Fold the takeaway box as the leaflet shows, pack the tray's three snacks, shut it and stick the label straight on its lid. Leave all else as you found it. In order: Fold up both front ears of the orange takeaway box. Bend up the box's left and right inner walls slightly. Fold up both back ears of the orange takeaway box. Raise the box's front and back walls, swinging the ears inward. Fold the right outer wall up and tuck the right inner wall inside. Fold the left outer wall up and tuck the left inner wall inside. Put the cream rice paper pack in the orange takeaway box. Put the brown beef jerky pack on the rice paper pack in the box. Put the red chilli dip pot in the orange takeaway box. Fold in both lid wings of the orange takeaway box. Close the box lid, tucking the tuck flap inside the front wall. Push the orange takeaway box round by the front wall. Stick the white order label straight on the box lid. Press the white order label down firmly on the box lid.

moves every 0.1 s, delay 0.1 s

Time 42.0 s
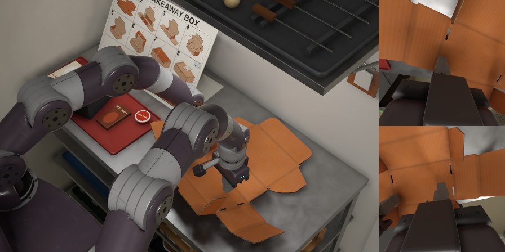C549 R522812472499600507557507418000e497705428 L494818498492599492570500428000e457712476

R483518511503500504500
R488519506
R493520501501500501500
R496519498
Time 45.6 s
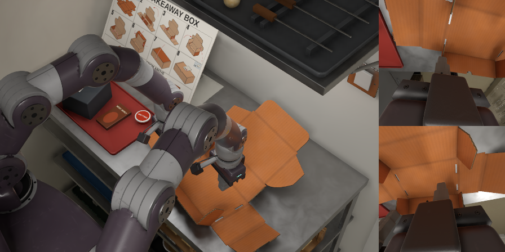C549 R526811472500600507557506418000e501703427 L485810496499600499556500417000e448700472

R540483495498500495500
R532492501
R523500507498500500500
R514503507498500501500
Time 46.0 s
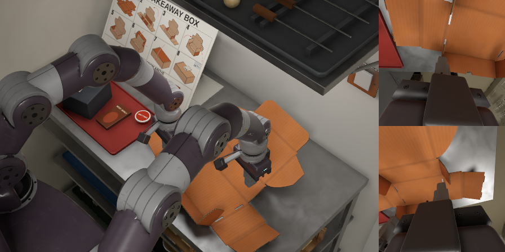C549 R541805471505600505556501417000e506707426 L485810496498600499556500417000e448700472

R507502505
R503501503
hold
hold
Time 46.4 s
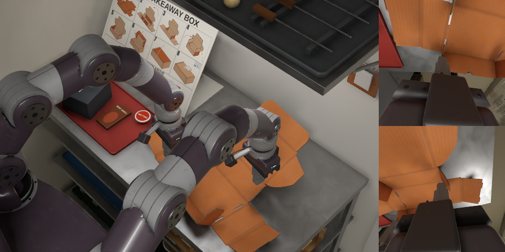C549 R544806473504600503556500417000e507709426 L485810496499600499556500417000e448700472

hold
hold
hold
R500500501
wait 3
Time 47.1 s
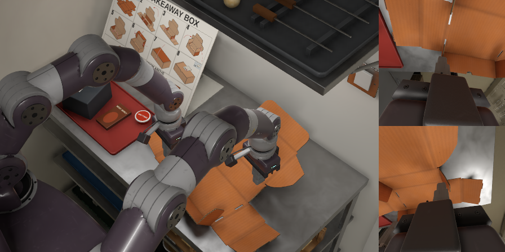C549 R545806473504600503556500417000e507710427 L485810496499600499556500417000e448700472

R500502488503500502500
R501504477506500504500
R501504473507500505500
R501505475507501505500
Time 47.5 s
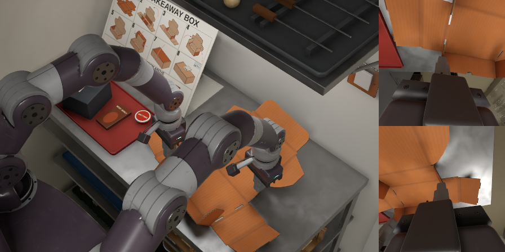C549 R545808465499599511556509418000e510705421 L485810496499600499556500417000e448700472

R503516489
R504524505501500501500
R496516516
R486502521
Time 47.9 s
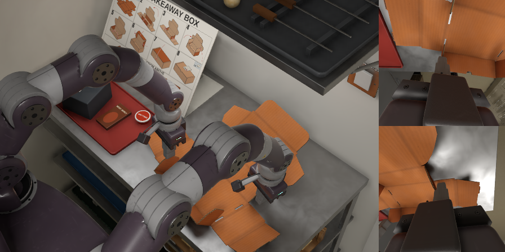C549 R546815465496599514555514418000e513711421 L485810496498600499556500417000e448700472

R483497520
R487499518499500499500
R491504516498500499500
R494506516497500498500
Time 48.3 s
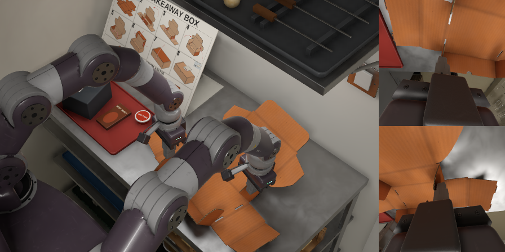C549 R540815473498599513555512418000e509713426 L485810496499600499556500417000e448700472

R496509514497500498500
R498510513497500498500
R500510511497500498500
R500510509498500498500
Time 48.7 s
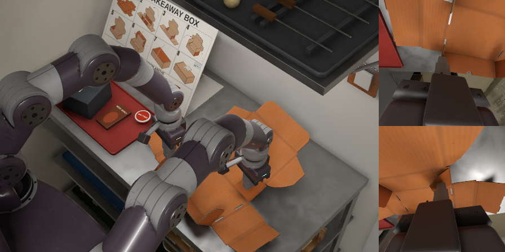C549 R539820479501600507556506417000e507720431 L485810496499600499556500417000e448700472

R501509506498500498500
R501507504
R499498499501499500500
R497488492503499502500
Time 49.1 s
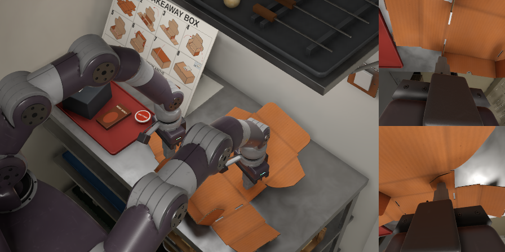C549 R539822480502600506556504417000e507723432 L485810496499600499556500417000e448700472

R499482484505500503500
R503482478505500503500
R508485475504500503500
R510488475
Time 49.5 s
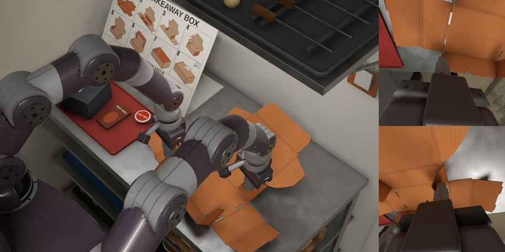C549 R541815472498599513556512418000e509711425 L485810496499600499556500417000e448700472

R507483485499500500500
R503477498496500498500
R503483509493500497500
R505492514492500496500
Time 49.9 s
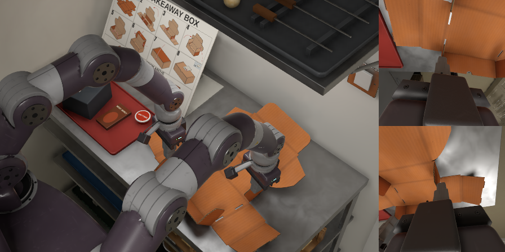C549 R543807469500600509556507418000e509707424 L485810496499600499556500417000e448700472

R504498511494500496500
R502499506
R501498502499500499500
R500499500
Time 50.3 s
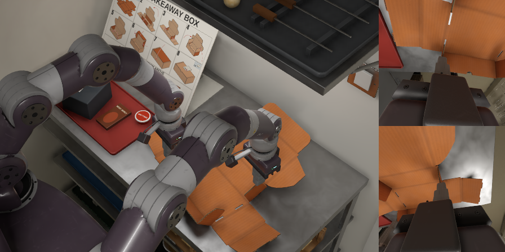C549 R545806472504600503556500417000e508710426 L485810496499600499556500417000e448700472

hold
hold
hold
R501504504499500502500
R502508506497500503500
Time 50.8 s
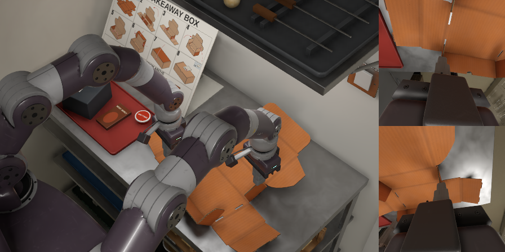C549 R545807473503600502556500417000e508712427 L485810496499600499556500417000e448700472

R501509504498500502500
R498508501
R497506499
R496506497
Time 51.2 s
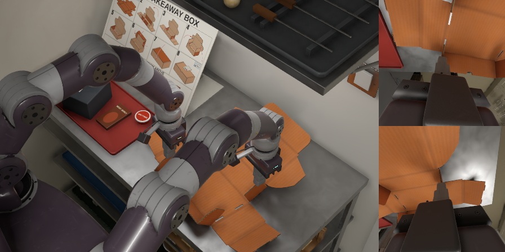C549 R545810474501600501556500417000e509715428 L485810496499600499556500417000e448700472

R492506494501500499500
R487506491501500498500
R484506488502500497500
R484507488502500497500
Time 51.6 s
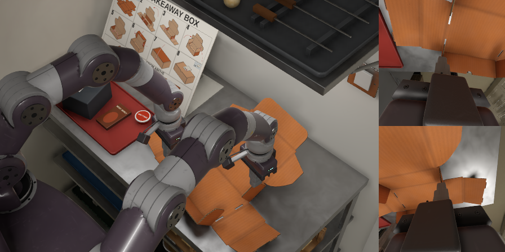C549 R541809472505600504556500417000e506709427 L485810496499600499556500417000e448700472

R484509488501500497500
R484509489501500498500
R485510489500500499500
R487510490
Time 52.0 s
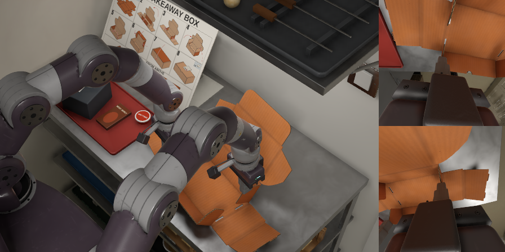C549 R534811467509599506556500417000e502704425 L484810496499600499556500417000e448700472

R489509492500500500500
R489509492 L499509499
R491509493 L502509501497500504500
R493509494 L506510503495500507500
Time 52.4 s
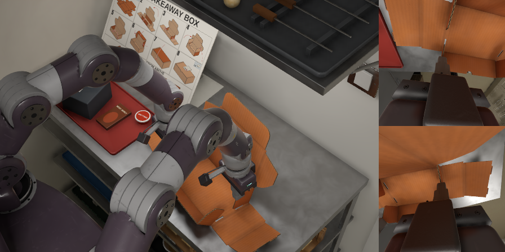C549 R530813464509599506556500417000e501702425 L485810496497600497556500417000e449701473

R495508496 L510511506
R496507497 L511512507498499503500
R497507498 L511512507
R498507498 L510512507
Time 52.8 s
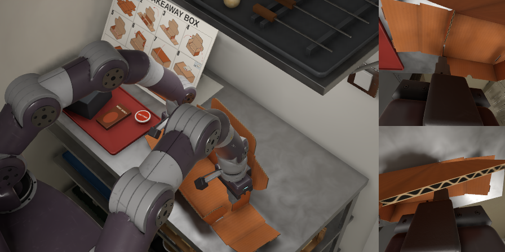C549 R528814463509599506556500417000e500702425 L490812500492599494557500418000e453708476

L508512506
L506511504
L504511502
L503510502
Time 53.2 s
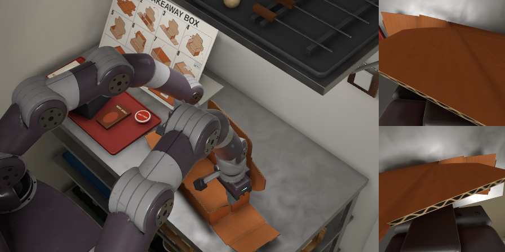C549 R528814463509599506556500417000e500702425 L494814502492599494557500418000e455713477

L503510501
L503511501
L502509500
L502509499
